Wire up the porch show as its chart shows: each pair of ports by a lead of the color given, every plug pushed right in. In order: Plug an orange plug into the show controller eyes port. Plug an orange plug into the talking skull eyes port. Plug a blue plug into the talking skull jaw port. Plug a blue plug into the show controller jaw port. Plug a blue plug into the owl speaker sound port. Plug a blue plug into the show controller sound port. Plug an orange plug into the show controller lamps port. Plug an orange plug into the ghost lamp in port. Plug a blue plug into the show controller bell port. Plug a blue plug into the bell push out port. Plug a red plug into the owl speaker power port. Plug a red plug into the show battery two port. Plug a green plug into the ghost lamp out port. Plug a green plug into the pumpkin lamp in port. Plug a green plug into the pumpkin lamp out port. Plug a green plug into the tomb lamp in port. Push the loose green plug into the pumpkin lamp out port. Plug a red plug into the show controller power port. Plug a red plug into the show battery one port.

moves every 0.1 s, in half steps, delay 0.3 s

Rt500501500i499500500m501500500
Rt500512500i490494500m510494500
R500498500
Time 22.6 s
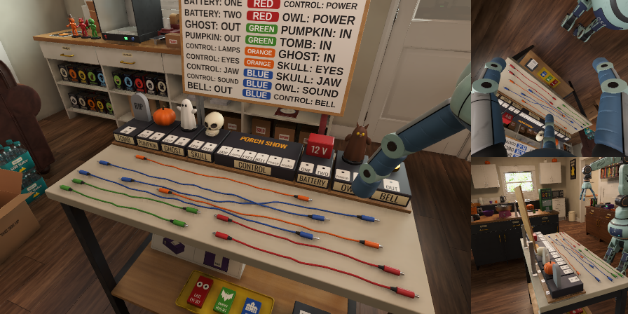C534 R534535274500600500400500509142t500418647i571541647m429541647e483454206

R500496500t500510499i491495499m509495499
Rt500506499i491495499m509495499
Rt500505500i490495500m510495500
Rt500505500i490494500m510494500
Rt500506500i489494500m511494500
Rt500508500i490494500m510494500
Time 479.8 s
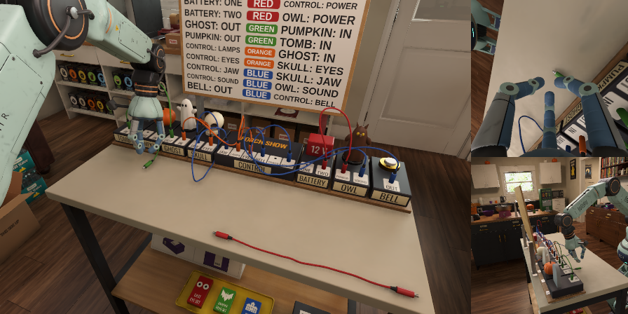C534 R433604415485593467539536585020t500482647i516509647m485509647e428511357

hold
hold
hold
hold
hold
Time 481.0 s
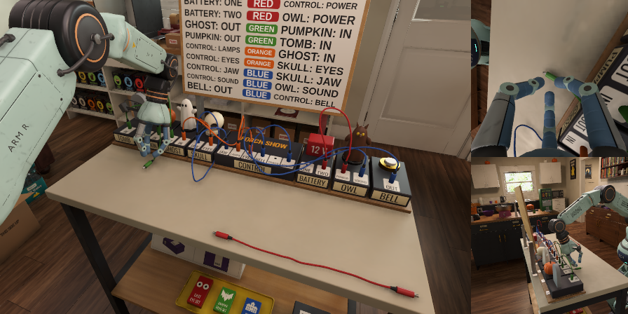C534 R434610418479591465547541578020t500482647i516509647m485509647e431519362

R495510496
R495510496
R496508498500502500500
R496510498
R497510497
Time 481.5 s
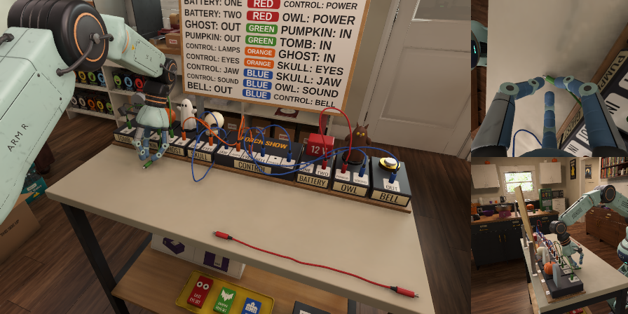C534 R433612417479591465547541578020t500482647i516509647m485509647e430519362

R497510497
R498510499
R500512500
R500510500
R500510500
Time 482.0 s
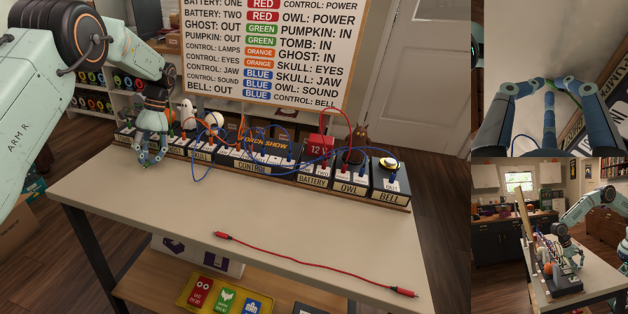C534 R432615417478591465548541578020t500482647i516509647m485509647e430519362

R500510500
R500500500
Ri500502501
hold
hold
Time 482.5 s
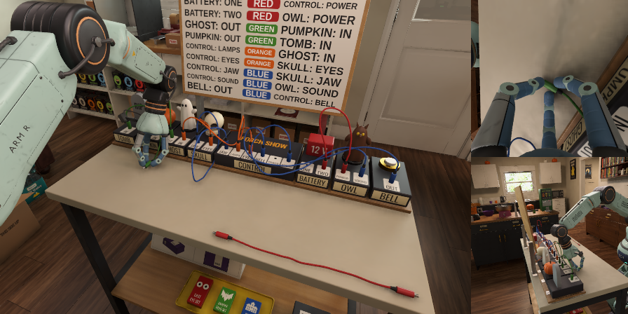C534 R432617417478591465548541578019t500482647i516507646m485508646e430520363

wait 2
Rt500501500
Rt500505498i495498498m505498498
Rt500508497i491495496m509495496
Rt500510496i488493494m512493494
Rt500507497
Rt500506497m508496496
R500502500i491496496
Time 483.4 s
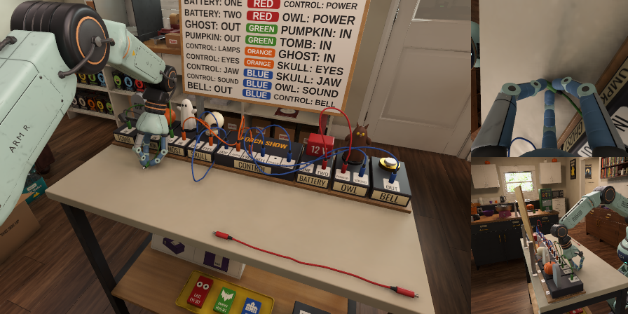C534 R432617417478591465548541578009t500488645i511506645m489506645e430520363

hold
R500504500m508496496
hold
hold
R500504500
hold
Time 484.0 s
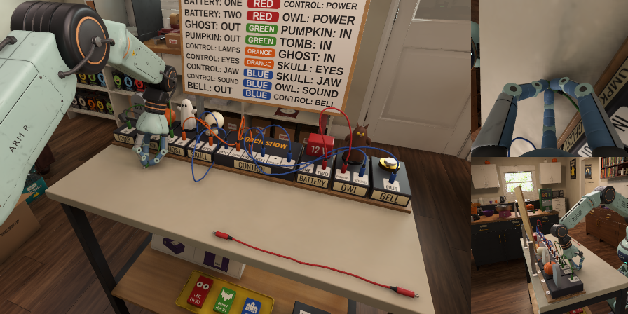C534 R432617417478591465548541578006t500489645i510503644m490505644e430520363

hold
R497502497i491497495m509496495
R495502491t500506497
R494502484497502501500m510495495
R491502476492500503500t500506497
R490502474486500507500i490497495
R490502474482500512500
R492502474481500513500
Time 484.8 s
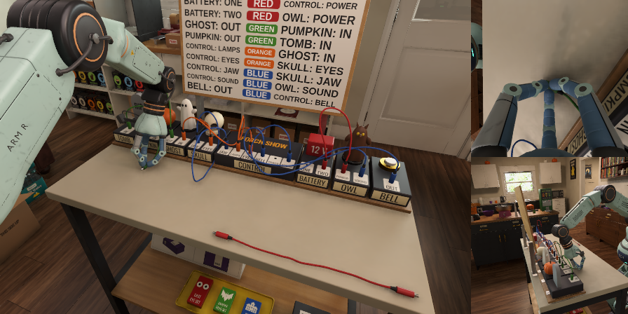C534 R431617414478591464548542577005t500489644i510503644m490505644e430519362

R491502476480500511500
R492502479480500511500
R493504482482500512500
R495504487484500511500
R497504492489500506500
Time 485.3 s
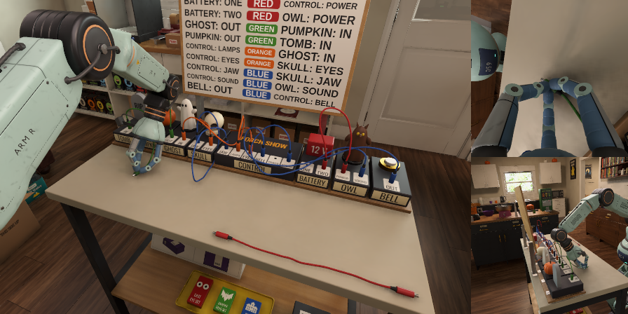C534 R428617407469581450543559568003t500493643i510502644m490503644e431523364

hold
R500502500497500501500
R500502500
hold
hold
